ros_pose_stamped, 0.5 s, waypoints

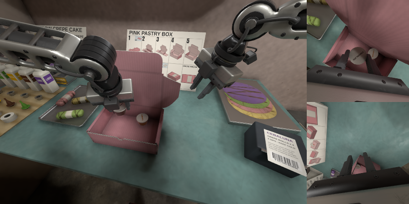R 461 -72 161, 17 25 -95, -76 -59 -29, 32. L 381 182 115, 35 13 -93, 34 -94 0, 48. Base. Camera 123 16 390, 74 14 -66, 18 -98 0
right_pose: {position: {x: 0.4609, y: -0.0720, z: 0.1610}, orientation: {x: -0.890, y: 0.429, z: -0.024, w: 0.152}}
right_gripper: {position: 0.0322}
left_pose: {position: {x: 0.3814, y: 0.1823, z: 0.1146}, orientation: {x: -0.967, y: -0.169, z: -0.187, w: 0.034}}
left_gripper: {position: 0.0480}
base: {forward: 0.0000, left: 0.0000, turn_left: 0.000}

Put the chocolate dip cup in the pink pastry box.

right_pose: {position: {x: 0.4610, y: -0.0712, z: 0.1605}, orientation: {x: -0.891, y: 0.427, z: -0.025, w: 0.152}}
left_pose: {position: {x: 0.3961, y: 0.1821, z: 0.0885}, orientation: {x: -0.968, y: -0.169, z: -0.183, w: 0.030}}
left_gripper: {position: 0.0462}
base: {forward: -0.0003, left: 0.0000, turn_left: 0.000}
